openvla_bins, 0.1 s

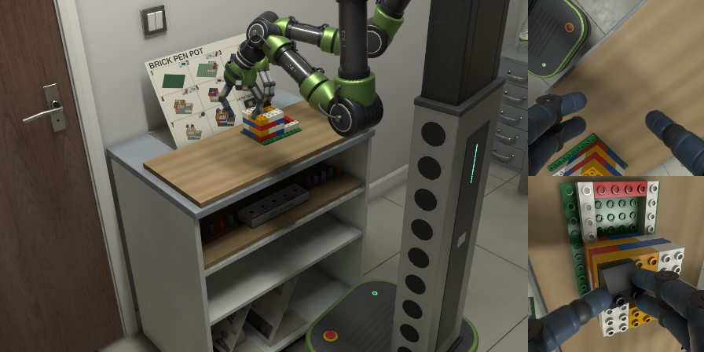R -7 -256 1988, 14 98 17, 63 4 -78, 17, tips 0 -12 140, 12 22 148, -12 23 146. L -60 -179 1713, 4 86 52, -99 -3 12, 49, tips 0 34 145, 12 -32 146, -12 -32 146. Base. Camera 930, -3 -86 -51

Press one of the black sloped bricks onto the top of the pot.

129 134 132 131 132 119 5 128 128 128 128 128 128 128 128 128 128 128 128 128 128 128 98 128 128 128 128 128 128 128 128 128 128 128 128
